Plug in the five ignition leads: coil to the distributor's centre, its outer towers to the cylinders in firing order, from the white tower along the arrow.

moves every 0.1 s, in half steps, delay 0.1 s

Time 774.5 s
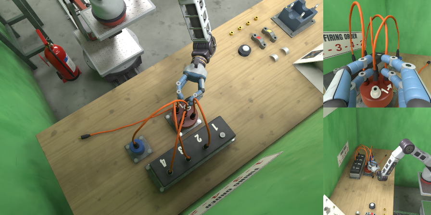C570 R516693329466502406406507534020t519482647i518518646m482518646r482482646e497612415

R403472516501542444500
R390486511498550435500
R384494506494556431500
R391500503490560430500
R399504500486564434500
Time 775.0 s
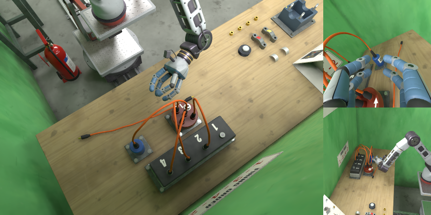C570 R488689333438528427446552566028t519478647i518522646m482522647r482478646e483598417

R406508496483564438500
R410510493481566441500
R416512492481568443500
R423518488479570445500
R425518487476570449500
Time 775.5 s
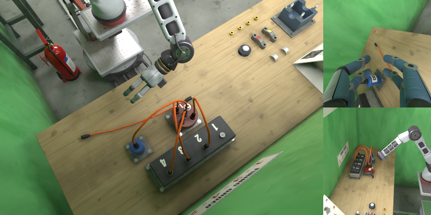C570 R464693333429559462526573563028t519478647i518522646m482522647r482478646e467592412

R430522481476572453500
R434524478475574455500
R437526474475576457500
R437526470475576459500
R442530465477576461500
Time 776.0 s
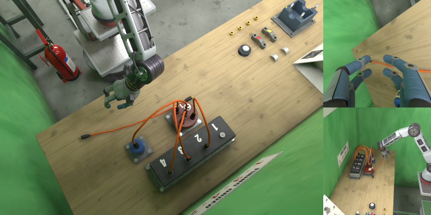C570 R446700327444582491582557507028t519478647i518522646m482522647r482478646e453592404

R442532461476578463500
R443534457476580465500
R445536453478580465500
R446538449478580467500
R446540447480580469500
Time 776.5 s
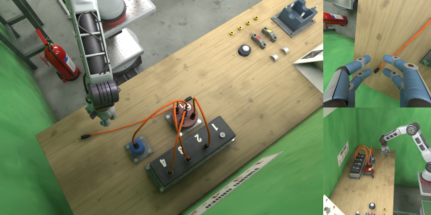C570 R432709316474597504573522436028t519478647i518522646m482522647r482478646e438596393

R452542448483572472500
R459544453487560476500
R470544468490540485500
R482542482493524491500
R493530491
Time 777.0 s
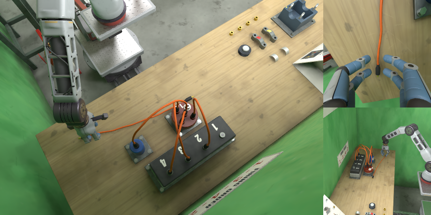C570 R422721304496600500531501405028t519478647i518522646m482522647r482478646e426605383

R496520498
R500508500500500500500
hold
hold
hold
R502512502
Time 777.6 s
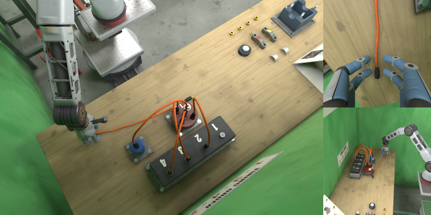C570 R422725304497600499528500404028t519478647i518522646m482522647r482478646e425607381

R503524504t500502500i500499500m500498500r500501500
R503528504500502500500t500505500i500495500m500495500r500504500
R500522502
R500514500i500496500r500504500
Rt500509497i500487496m500487496r500513496
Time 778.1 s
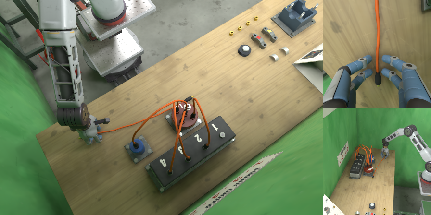C570 R422729304497600499527500404021t519482647i518519646m482518647r482481646e425609380

Rt500522490i500470485m500470485r500530485
Rt500536478i500454466m500454465r500546466
Rt500539469i500451452m500450450r500550451
Rt500539469i500451451m500450450
hold
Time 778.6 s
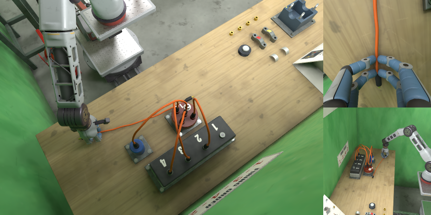C570 R422730304497600499527500404001t519491643i518509643m482509643r482492643e425610379

hold
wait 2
R500490500
R502478502
R514462514498500500500t500537472i500452455m500451454r500547456
R533454528496502498500t500533477i500456463m500455462r500543464
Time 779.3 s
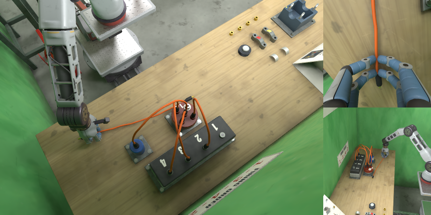C570 R422728304497600499527500404001t519491643i518509643m482509643r482492643e425608380

R559452548495506495500t500528482i500461471m500460470r500537472
R581456564491510493500t500523487i500467479m500466478r500531479
R600456575485518490500t500518492i500475486m500473485r500524486
R607458578479524487500t500518491r500525486
R612460572474530481500i500474485
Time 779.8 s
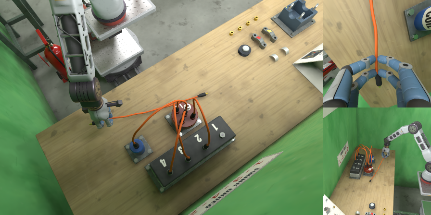C570 R439716318502600491519491402002t519490644i518509644m482509644r482492643e432593396

R615458566471534476500t500524486i500467479m500466478r500532479
R616456557467538470500t500528483i500462473m500461472r500537473
R615456548466542464500t500530480i500460469m500458468r500540469
R610456536467544460500t500534475i500456461m500455461r500544462
R605456527467544456500t500536473i500453457m500453457r500546458
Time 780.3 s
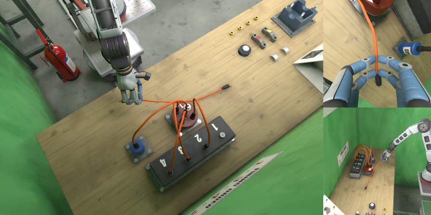C570 R470704334516591461481464409002t519491644i518508644m482509644r482492644e440579421

R603456517470542450500t500539468i500451450m500450450r500549451
R600456508472542448500t500540467i500450448m500449448r500549449
R597458500474538446500t500536473i500453457m500452457r500546458
R588460493475536444500t500533477i500456463m500455463r500543464
R583462484475534441500t500536472i500453456m500452456r500546457
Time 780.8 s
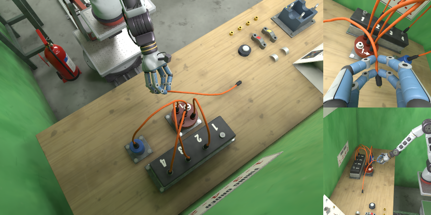C570 R497692338530565430432464437001t519491644i518508644m482509644r482492643e447577431

R579468479477532441500t500539467i500450448m500449448r500549449
R568478472480526449500
R556488467483520460500i500450449r500549450
R541504461489514472500
R529516461494506485500
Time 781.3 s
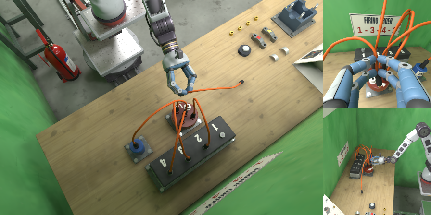C570 R517684331533534412407494463001t519491644i518508644m482509644r482492643e461583424

R516518468497502494500
R507514479t500538470i500451452m500450452r500548453
R501508490t500534476i500455461m500454461r500544462
R500502496t500529481i500460469m500459469r500539470
Rt500524486i500466477m500465477r500533478
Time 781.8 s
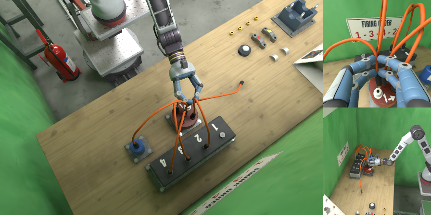C570 R521688324532530410406500466001t519491644i518508644m482509644r482492643e467589418

Rt500519490i500474484m500472484r500526485
hold
Ri500473484
Rt500521489i500472483m500470482r500528483
Ri500471482m500469481r500529482
